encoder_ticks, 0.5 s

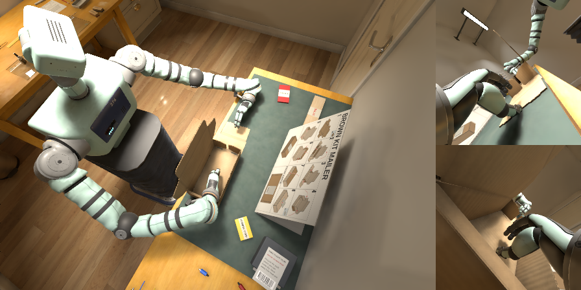R joints 52 30 -31 75 124 -88 -41, 516 -50 873, -4 33 -94, -11 94 33, 27, tips 13 21 104, 18 61 105, 4 60 105. L joints 42 34 -1 52 155 -120 -50, 526 236 880, 0 -72 -70, -1 70 -72, 38, tips 13 -15 104, 18 -66 105, 4 -65 105. Torso joints 233. Base. Camera 667 -246 1734, -21 37 -91, 94 35 -7
2640,2389,1691,2902,3453,1046,1584,27,13,21,104,18,61,105,4,60,105,2528,2432,2034,2637,3808,685,1477,38,13,-15,104,18,-66,105,4,-65,105,233,0,0,2048

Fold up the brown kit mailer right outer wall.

2635,2378,1693,2882,3454,1046,1564,38,13,9,106,18,61,105,3,61,105,2526,2419,2032,2655,3785,709,1476,40,13,-13,104,18,-65,105,4,-65,105,232,0,0,2048
